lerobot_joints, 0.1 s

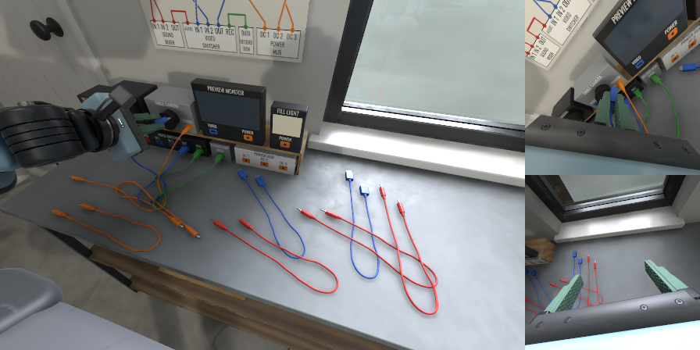R joints 128 80 -63 129 80 -79 42, 505 -343 264, 69 11 -71, 15 -99 -1, 110. L joints 95 85 -60 133 33 -53 8, 557 376 175, 90 -1 -43, -37 -53 -77, 10. Torso joints 276. Base. Head 17 46. Camera 230 24 433, 67 21 -72, 29 -96 0
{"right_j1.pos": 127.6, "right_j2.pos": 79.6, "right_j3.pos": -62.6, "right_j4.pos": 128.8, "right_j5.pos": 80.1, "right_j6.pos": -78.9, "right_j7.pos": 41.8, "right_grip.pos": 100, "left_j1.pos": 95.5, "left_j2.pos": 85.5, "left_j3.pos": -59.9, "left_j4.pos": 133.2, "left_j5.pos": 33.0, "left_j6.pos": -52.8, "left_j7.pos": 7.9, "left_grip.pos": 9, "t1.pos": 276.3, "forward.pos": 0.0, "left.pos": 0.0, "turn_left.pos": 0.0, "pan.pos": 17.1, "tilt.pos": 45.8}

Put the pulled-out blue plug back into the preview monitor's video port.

{"right_j1.pos": 127.6, "right_j2.pos": 79.5, "right_j3.pos": -62.5, "right_j4.pos": 128.8, "right_j5.pos": 80.2, "right_j6.pos": -78.9, "right_j7.pos": 41.7, "right_grip.pos": 100, "left_j1.pos": 97.4, "left_j2.pos": 80.5, "left_j3.pos": -64.8, "left_j4.pos": 136.6, "left_j5.pos": 18.3, "left_j6.pos": -62.4, "left_j7.pos": 12.0, "left_grip.pos": 0, "t1.pos": 276.0, "forward.pos": 0.0, "left.pos": 0.0, "turn_left.pos": 0.0, "pan.pos": 17.1, "tilt.pos": 45.8}
